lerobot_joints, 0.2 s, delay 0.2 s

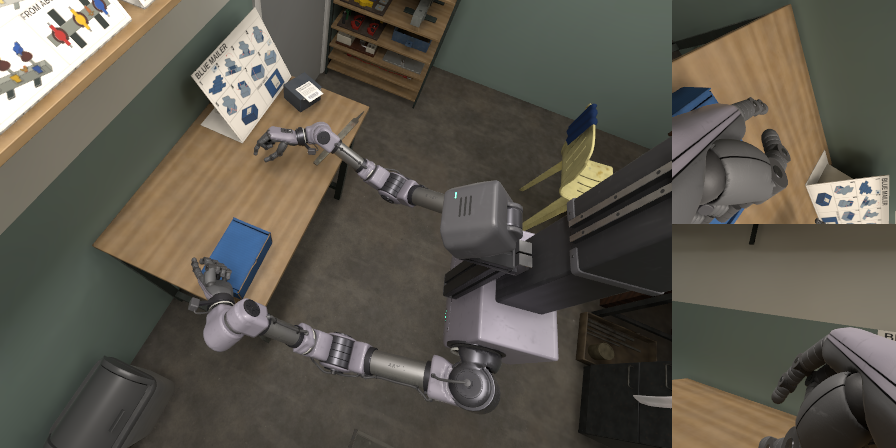R joints 42 26 73 69 -47 -17, 750 -354 945, 54 54 -65, 77 -1 64, 17, tips 15 24 124, 22 69 125, 5 44 74, -11 40 66, -27 37 60. L joints 54 -2 80 51 -83 99, 719 56 1070, 14 -98 13, -65 1 76, 0, tips 31 -83 87, 30 -143 97, 5 -40 64, -11 -38 59, -27 -36 54. Torso joints 316. Base. Camera 421 304 1940, 1 -43 -90, -97 -24 10
{"right_j1.pos": 41.9, "right_j2.pos": 25.9, "right_j3.pos": 73.2, "right_j4.pos": 69.3, "right_j5.pos": -46.9, "right_j6.pos": -17.0, "right_grip.pos": 18, "right_thumb_x.pos": 15.2, "right_thumb_y.pos": 24.1, "right_thumb_z.pos": 124.3, "right_index_x.pos": 22.4, "right_index_y.pos": 68.6, "right_index_z.pos": 125.4, "right_middle_x.pos": 5.0, "right_middle_y.pos": 43.5, "right_middle_z.pos": 74.4, "right_ring_x.pos": -11.3, "right_ring_y.pos": 40.0, "right_ring_z.pos": 66.2, "right_little_x.pos": -27.0, "right_little_y.pos": 37.4, "right_little_z.pos": 59.6, "left_j1.pos": 53.6, "left_j2.pos": -2.1, "left_j3.pos": 80.3, "left_j4.pos": 50.5, "left_j5.pos": -83.0, "left_j6.pos": 99.1, "left_grip.pos": 0, "left_thumb_x.pos": 31.1, "left_thumb_y.pos": -83.2, "left_thumb_z.pos": 87.5, "left_index_x.pos": 30.3, "left_index_y.pos": -143.0, "left_index_z.pos": 97.0, "left_middle_x.pos": 5.0, "left_middle_y.pos": -40.0, "left_middle_z.pos": 63.8, "left_ring_x.pos": -11.3, "left_ring_y.pos": -37.9, "left_ring_z.pos": 59.0, "left_little_x.pos": -26.9, "left_little_y.pos": -36.4, "left_little_z.pos": 54.4, "t1.pos": 315.8, "forward.pos": 0.0, "left.pos": 0.0, "turn_left.pos": 0.0}

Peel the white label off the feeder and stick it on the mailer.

{"right_j1.pos": 38.9, "right_j2.pos": 25.5, "right_j3.pos": 72.6, "right_j4.pos": 62.1, "right_j5.pos": -34.6, "right_j6.pos": -0.8, "right_grip.pos": 17, "right_thumb_x.pos": 15.3, "right_thumb_y.pos": 24.0, "right_thumb_z.pos": 124.4, "right_index_x.pos": 22.0, "right_index_y.pos": 68.3, "right_index_z.pos": 125.6, "right_middle_x.pos": 5.0, "right_middle_y.pos": 43.6, "right_middle_z.pos": 74.6, "right_ring_x.pos": -11.3, "right_ring_y.pos": 40.3, "right_ring_z.pos": 66.7, "right_little_x.pos": -27.0, "right_little_y.pos": 37.4, "right_little_z.pos": 60.3, "left_j1.pos": 53.6, "left_j2.pos": -2.1, "left_j3.pos": 80.3, "left_j4.pos": 50.5, "left_j5.pos": -83.0, "left_j6.pos": 99.1, "left_grip.pos": 0, "left_thumb_x.pos": 31.1, "left_thumb_y.pos": -83.3, "left_thumb_z.pos": 87.4, "left_index_x.pos": 29.9, "left_index_y.pos": -143.6, "left_index_z.pos": 96.6, "left_middle_x.pos": 5.0, "left_middle_y.pos": -40.0, "left_middle_z.pos": 64.4, "left_ring_x.pos": -11.3, "left_ring_y.pos": -38.3, "left_ring_z.pos": 59.5, "left_little_x.pos": -27.0, "left_little_y.pos": -36.4, "left_little_z.pos": 54.4, "t1.pos": 315.8, "forward.pos": 0.0, "left.pos": 0.0, "turn_left.pos": 0.0}
